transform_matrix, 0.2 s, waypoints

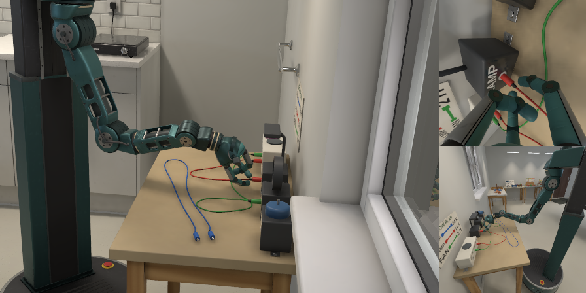R 531 354 810, 26 59 -77, -74 -39 -54, 29, tips 0 29 106, 17 10 152, -17 10 152. Base. Camera 1716 -824 1487, -71 62 -33, 65 76 5
matrix: 0.616 -0.745 0.256 0.531 -0.711 -0.387 0.587 0.354 -0.338 -0.544 -0.768 0.810; gripper: 0.029; thumb: 0.000 0.029 0.106; index: 0.017 0.010 0.152; middle: -0.017 0.010 0.152
base: 0.000 0.000 0.000

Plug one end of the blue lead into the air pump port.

matrix: 0.637 -0.657 0.404 0.527 -0.697 -0.266 0.666 0.350 -0.329 -0.705 -0.628 0.830; gripper: 0.030; index: 0.018 0.010 0.152
